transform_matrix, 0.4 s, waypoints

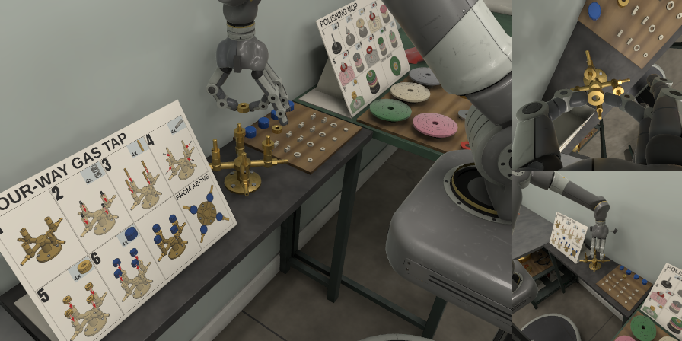R 612 -59 184, -2 0 -100, -87 -50 2, 24, tips 0 -26 157, 30 95 176, 0 21 160, -30 95 176. Base. Camera 8 666 727, 49 -62 -61, -79 -62 0
matrix: 0.500 -0.866 -0.019 0.612 -0.866 -0.500 -0.003 -0.059 -0.007 0.018 -1.000 0.184; gripper: 0.024; thumb: 0.000 -0.026 0.157; index: 0.030 0.095 0.176; middle: 0.000 0.021 0.160; ring: -0.030 0.095 0.176
base: 0.000 0.000 0.000

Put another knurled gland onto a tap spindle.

matrix: 0.699 -0.715 -0.013 0.633 -0.715 -0.699 0.003 0.022 -0.011 0.007 -1.000 0.183; gripper: 0.009; thumb: 0.000 -0.022 0.156; middle: 0.000 0.014 0.157; ring: -0.030 0.095 0.177
